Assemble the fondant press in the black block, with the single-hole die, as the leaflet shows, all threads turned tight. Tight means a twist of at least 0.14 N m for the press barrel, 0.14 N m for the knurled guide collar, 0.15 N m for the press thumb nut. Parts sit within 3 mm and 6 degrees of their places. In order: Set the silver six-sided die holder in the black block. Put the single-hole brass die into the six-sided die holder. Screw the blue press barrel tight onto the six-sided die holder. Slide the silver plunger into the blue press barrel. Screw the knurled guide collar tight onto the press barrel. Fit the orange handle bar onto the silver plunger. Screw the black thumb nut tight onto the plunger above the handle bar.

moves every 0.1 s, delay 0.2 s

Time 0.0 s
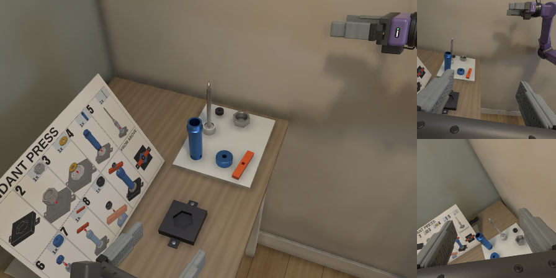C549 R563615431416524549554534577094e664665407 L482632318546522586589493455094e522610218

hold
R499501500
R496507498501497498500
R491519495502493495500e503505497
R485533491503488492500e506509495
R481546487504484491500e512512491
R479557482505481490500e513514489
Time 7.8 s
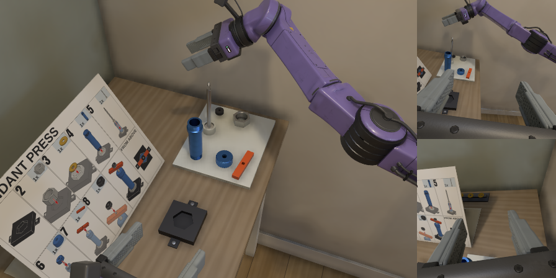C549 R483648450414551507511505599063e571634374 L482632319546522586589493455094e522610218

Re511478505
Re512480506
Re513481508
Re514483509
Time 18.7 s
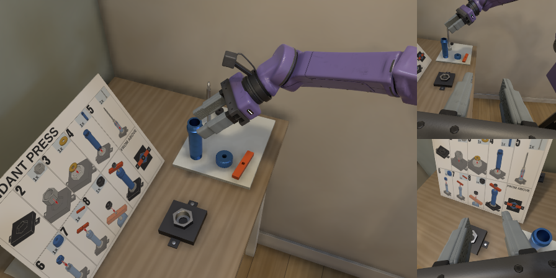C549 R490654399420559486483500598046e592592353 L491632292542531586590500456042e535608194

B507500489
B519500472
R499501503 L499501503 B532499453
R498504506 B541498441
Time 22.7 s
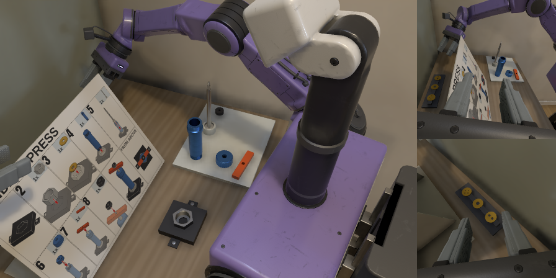C549 R414682451441567455440501580046e507614426 L415632358549531582586500448042e449608257

R477528465495495506500
R476522471495499506500
R477515479495501506500
R485508489
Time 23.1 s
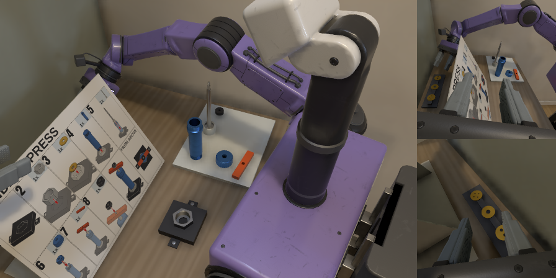C549 R406694439443562445431500572046e501625427 L415632358549531581586500448042e449608257

hold
hold
hold
hold
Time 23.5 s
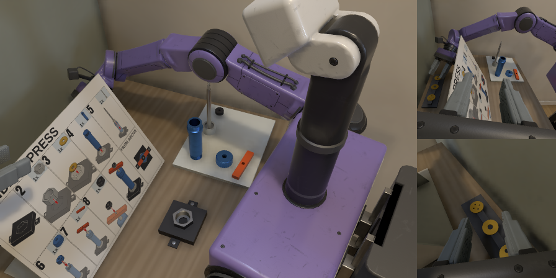C549 R400698434440556443431500573046e499631427 L415632358549531581586500448042e449608257

R496508497
R493517494
R490525491
R489526491
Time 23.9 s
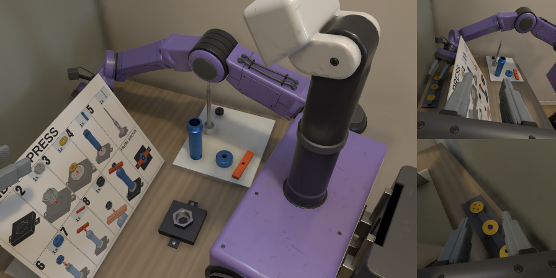C549 R400698434440556443431500573046e499631427 L415632358549531581586500448042e449608257

R490523492
R493517494
R497509497
hold
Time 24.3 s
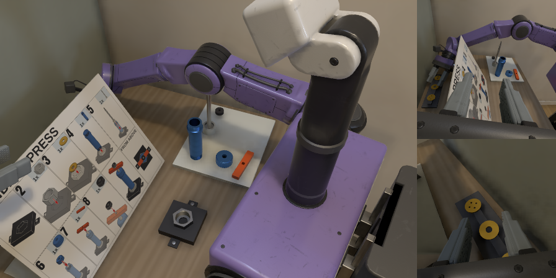C549 R396707430440556443431500573046e496640426 L415632358549531581586500448042e449608257

hold
R500500500
R500500500499500500495
hold
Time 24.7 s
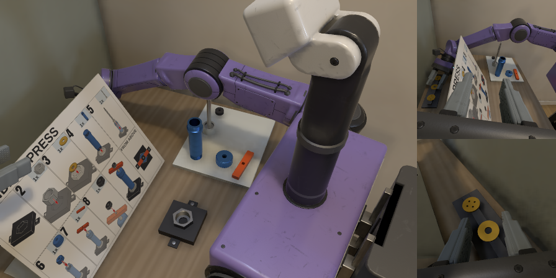C549 R396709430440556443431500573046e496642426 L415632358549531581586500448042e449608257

R500500500500500500495
hold
R500499500500500500495
hold
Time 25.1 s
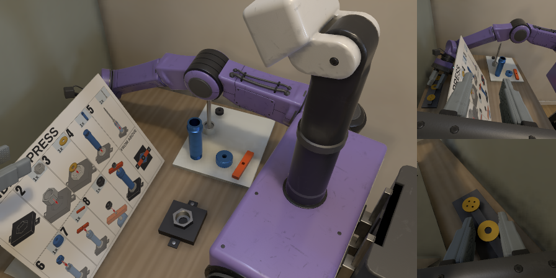C549 R396710430440556443431501573036e496643426 L415632358549531581586500448042e449608257

R500500500500500500495
hold
hold
hold
R504489505500502500500
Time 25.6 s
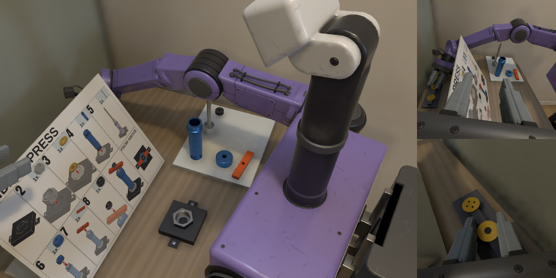C549 R396709430440556443431500573031e496642426 L415632358549531581586500448042e449608257

R508480511500505501500
R516474521500513501500
R523477528499519501500
R529480534499525501500e526445510
R531484537499527501500
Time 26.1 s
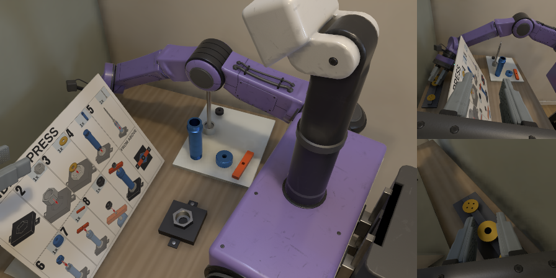C549 R398704433436555447436500577031e498634426 L415633358549531581586500448042e449608257

R533486537499528500500
R534488536499528500500
R536487534500528499500
R538487532500527497500
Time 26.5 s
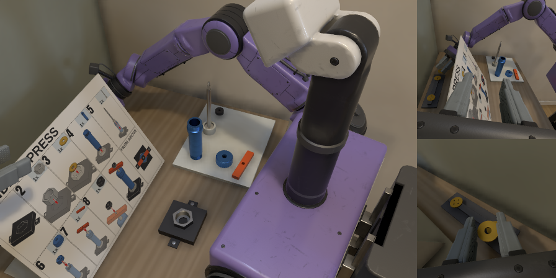C549 R408698446421553469464500593031e508615430 L415632358549531581586500448042e449608257

R540485528500526495500
R540484525500524494500
R535484520500521493500
R528487517500517494500
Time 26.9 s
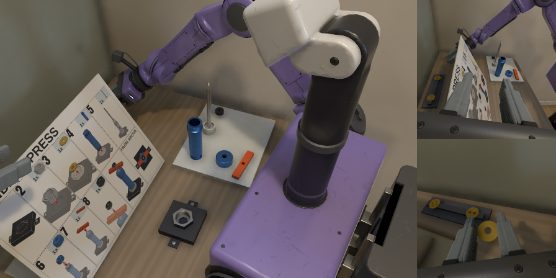C549 R421693457417555497496501600031e518603429 L415632358549531581586500448042e449608257

R517492511500511496500
hold
hold
hold
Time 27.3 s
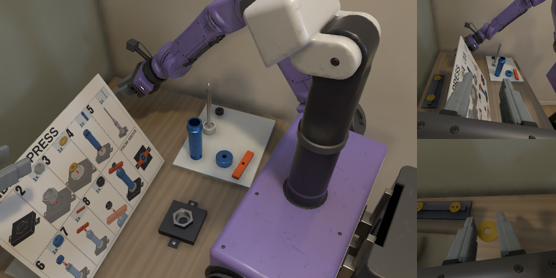C549 R432688464422561514519501598031e522595421 L415632358549531581586500448042e449608257

hold
R500499499
R500495500e503496504 L500495500e500496500
R500488500e503488504 L500488500e500488500
R500479500e503480504 L500479500e500480500
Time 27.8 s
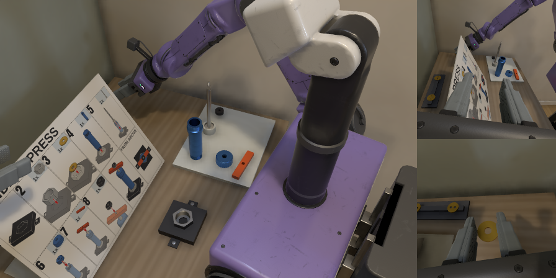C549 R432688464423561515520500598031e522594421 L415632358549531581586500448042e449608257

R500471500e503474501 L501472500e501474500
R500469499e504472501 L501469500e501473500
R500470500e503473501 L501470500e501473500
R500474500e501474500 L500473500e500475500
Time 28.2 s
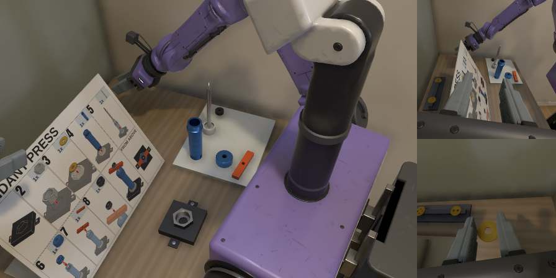C549 R432682464423561515520500598031e524588422 L415626358549531581586500448042e449602257

R500475500e500475500 L500475500e500475500
R500475500e500475500 L500475500e500475500
R500475500e500475500 L500475500e500475500
R501477500e498476500 L500478500e499476500
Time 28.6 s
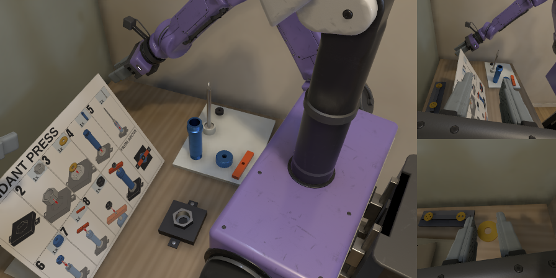C549 R432672464423561515520500598031e524579422 L415616358549531581586500448042e450593257

R500483500e494480499 L500484500e499478499
R500492500e495488499 L500492500
Re497496499
hold
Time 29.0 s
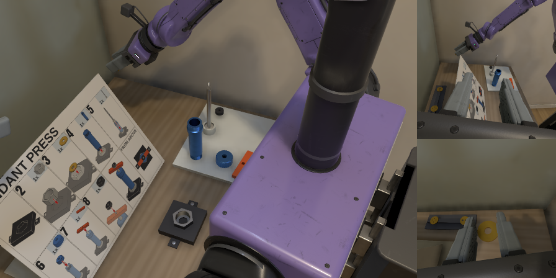C549 R432663464423561515520500598031e524570422 L415608358549531581586500448042e449584257

hold
hold
hold
B499500500
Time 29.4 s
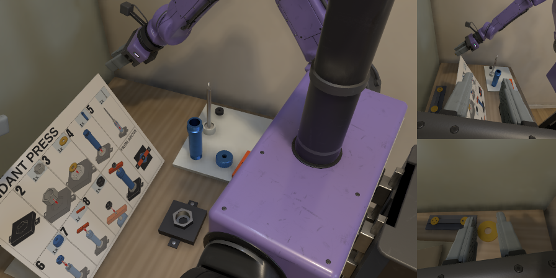C549 R432663464423561515520500598031e523570422 L415608358549531581586500448042e449583257

B491500501
B479500503
B465500504
B453500506
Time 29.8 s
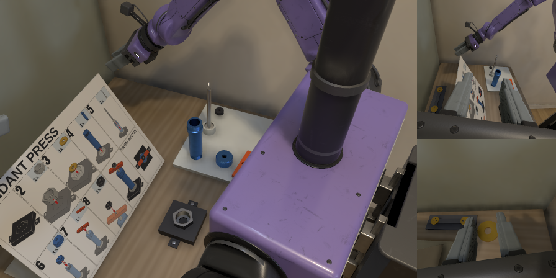C549 R432663464423562515520500598031e524569421 L415608358549531581586500448042e450583256

B443500507
B437499508
B434499508
B434500507
